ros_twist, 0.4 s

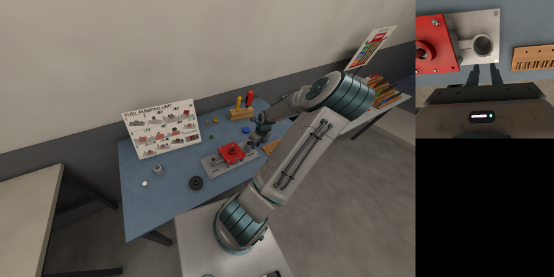R 410 -300 100, 0 0 -100, 17 -99 0, 25. Base. Camera -2 127 758, 63 -19 -75, -29 -96 0

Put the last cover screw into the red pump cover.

twist: {linear: {x: 0.043, y: -0.228, z: -0.029}, angular: {x: 0.00, y: 0.00, z: 0.00}}
gripper: {position: 0.025}
cmd_vel: {linear: {x: 0.000, y: 0.000}, angular: {z: 0.000}}
